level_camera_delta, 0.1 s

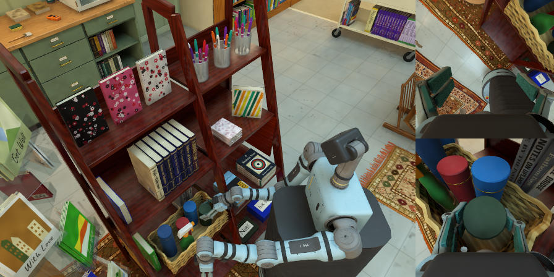R -86 1460 838, -76 64 -5, -6 0 100, 69. L -58 1287 458, 0 100 0, -1 0 100, 120. Camera 2076, -3 72 69, 100 4 0

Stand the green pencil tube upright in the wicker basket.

R501510501500500500486 L500500500
